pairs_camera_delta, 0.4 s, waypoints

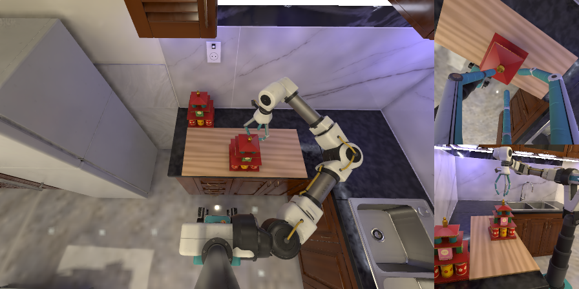R 213 -60 903, 0 46 89, 100 1 0, 60, tips 0 -36 199, 32 18 199, -31 18 199. Base. Camera 1132, 0 -46 -89

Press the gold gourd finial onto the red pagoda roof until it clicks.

position x=+106 y=-3 z=-4 rotation rx=-0.1 ry=+0.2 rz=+0.5 grip=+1 thumb thumb_x=+0 thumb_y=-1 thumb_z=+0 index index_x=+0 index_y=+0 index_z=+0 middle middle_x=+0 middle_y=+0 middle_z=+0 | base forward=-1 left=+1 turn_left=+0.0
